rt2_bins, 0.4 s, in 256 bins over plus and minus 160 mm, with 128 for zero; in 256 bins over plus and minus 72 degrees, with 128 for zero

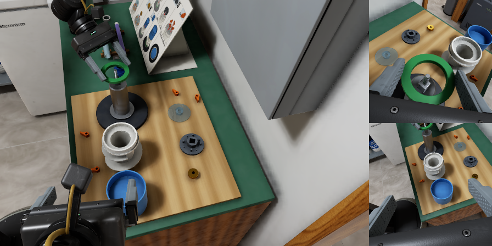R 452 -132 391, 2 76 -65, 100 0 3, 110. L 462 304 219, 52 -64 -57, -78 -63 0, 76. Camera 542 -329 837, 12 57 -81, 99 -12 6

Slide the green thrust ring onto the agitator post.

0 128 128 128 128 128 128 0 127 128 104 128 128 128 102
